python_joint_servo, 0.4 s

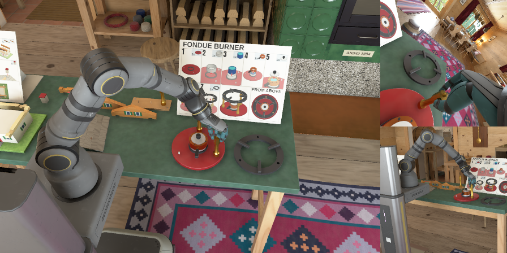R joints 69 33 23 106 110 -46 -68, 295 -393 110, 0 0 -100, -35 -94 0, 9, tips 11 24 104, 14 53 105, 5 37 53. Torso joints 571. Base. Camera -402 -422 936, 66 12 -74, 14 -99 -3
arm.servo_j([1.202, 0.581, 0.402, 1.856, 1.916, -0.810, -1.179])
arm.gripper.move(0.009)
arm.move_thumb(0.011, 0.024, 0.104)
arm.move_index(0.014, 0.053, 0.105)
arm.move_middle(0.005, 0.037, 0.053)
torso.move(0.571)
base.move(0.000, 0.000, 0.000)

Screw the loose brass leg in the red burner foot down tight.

arm.servo_j([1.065, 0.943, 0.368, 1.220, 2.359, -1.534, -0.680])
arm.gripper.move(0.000)
arm.move_thumb(0.015, 0.035, 0.101)
arm.move_index(0.014, 0.043, 0.102)
arm.move_middle(0.005, 0.038, 0.053)
